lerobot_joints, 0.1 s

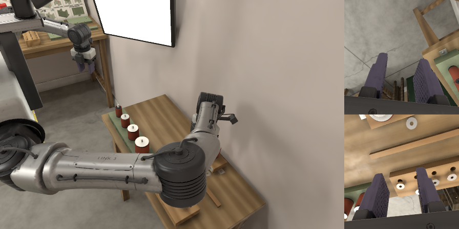R joints 107 45 -116 94 102 -76 51, 563 -276 178, 0 0 -100, -11 -99 0, 41. L joints 100 80 -99 135 92 -90 99, 350 349 189, 0 0 -100, 70 -72 0, 39. Torso joints 273. Base. Camera 131 -699 842, 42 61 -67, 85 -53 6
{"right_j1.pos": 107.3, "right_j2.pos": 44.9, "right_j3.pos": -115.7, "right_j4.pos": 93.9, "right_j5.pos": 101.6, "right_j6.pos": -76.1, "right_j7.pos": 51.4, "right_grip.pos": 43, "left_j1.pos": 100.1, "left_j2.pos": 79.7, "left_j3.pos": -98.8, "left_j4.pos": 134.6, "left_j5.pos": 92.0, "left_j6.pos": -89.6, "left_j7.pos": 99.1, "left_grip.pos": 42, "t1.pos": 273.3, "forward.pos": 0.0, "left.pos": 0.0, "turn_left.pos": 0.0}

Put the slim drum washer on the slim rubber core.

{"right_j1.pos": 103.7, "right_j2.pos": 45.4, "right_j3.pos": -117.8, "right_j4.pos": 90.0, "right_j5.pos": 100.1, "right_j6.pos": -72.2, "right_j7.pos": 47.3, "right_grip.pos": 43, "left_j1.pos": 100.4, "left_j2.pos": 79.7, "left_j3.pos": -98.6, "left_j4.pos": 134.5, "left_j5.pos": 92.4, "left_j6.pos": -89.9, "left_j7.pos": 99.0, "left_grip.pos": 42, "t1.pos": 271.0, "forward.pos": -0.1, "left.pos": 0.0, "turn_left.pos": 0.0}
